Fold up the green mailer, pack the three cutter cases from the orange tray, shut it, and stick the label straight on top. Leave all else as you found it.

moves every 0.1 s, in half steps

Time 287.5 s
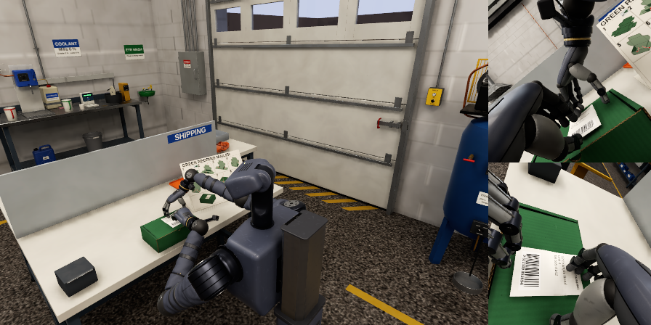C523 R408718586503599489406499467069t515507624i521587625m504593626r487587621l472589609e498687570 L421713563458574552546567442017t515469625i521438626m503437625r488437621l472435609e430733456

R526514526m499493501
R525514524m499491500e517498513
R517514517m499490500
R509514511m499488500
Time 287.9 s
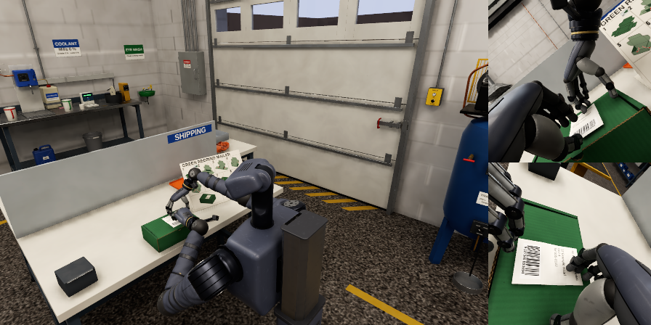C523 R412718590503599489405499467068t515506624i521587625m504593625r487587621l472589609e501687573 L421713563458574552546567442017t515469625i521438626m503437625r488437621l472435609e430733456

Rm499488500
Rm499490500
Rm499491500
R506512500500504494500 L496498494500502498500
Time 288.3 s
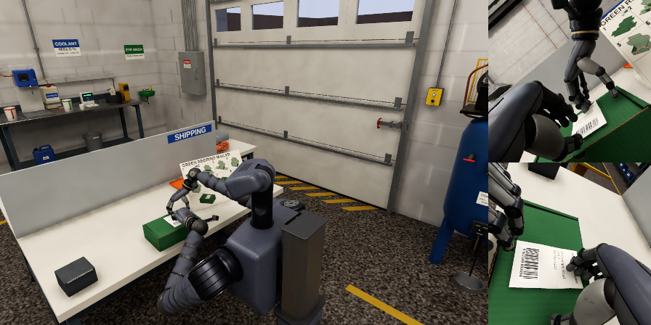C523 R412718590503599489405500467066t515507624i521587625m504588625r487587621l472589609e501687573 L421713563458574552546567442017t515469625i521438626m503437625r488437621l472435609e430733456

R509510491501506492500m500491500 L488492471498504496500
R513508479501506490500 L479488449498506494500
R518508471501504490500 L474484434498508494500
R520508469501502492500 L472482430496510494500e458490435
